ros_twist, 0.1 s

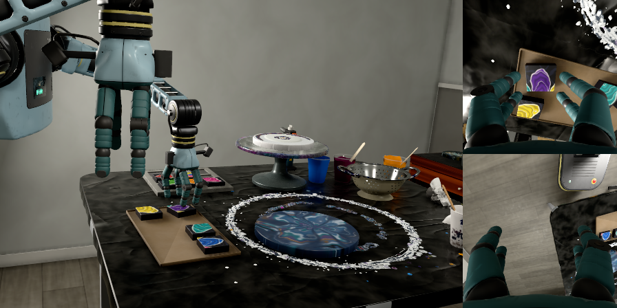R 319 -429 308, 0 0 -100, 0 100 0, 112, tips 19 -66 131, 19 66 131, -19 66 131, -19 -66 131. L 414 170 51, 0 0 -100, 52 -86 0, 58, tips 19 38 131, 19 -37 131, -19 -38 131, -19 37 131. Base. Camera 365 -987 440, 15 96 -23, 99 -14 6

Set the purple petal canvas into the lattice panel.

right_twist: {linear: {x: 0.000, y: 0.000, z: 0.000}, angular: {x: 0.00, y: 0.00, z: 0.00}}
right_gripper: {position: 0.112}
right_thumb: {thumb_x: 0.000, thumb_y: 0.000, thumb_z: 0.000}
right_index: {index_x: 0.000, index_y: 0.000, index_z: 0.000}
right_middle: {middle_x: 0.000, middle_y: 0.000, middle_z: 0.000}
right_ring: {ring_x: 0.000, ring_y: 0.000, ring_z: 0.000}
left_twist: {linear: {x: 0.002, y: -0.001, z: -0.012}, angular: {x: 0.00, y: 0.00, z: 0.00}}
left_gripper: {position: 0.058}
left_thumb: {thumb_x: 0.000, thumb_y: 0.009, thumb_z: 0.005}
left_index: {index_x: 0.000, index_y: 0.000, index_z: 0.000}
left_middle: {middle_x: 0.000, middle_y: -0.016, middle_z: 0.000}
left_ring: {ring_x: 0.000, ring_y: 0.000, ring_z: 0.000}
cmd_vel: {linear: {x: 0.000, y: 0.000}, angular: {z: 0.00}}
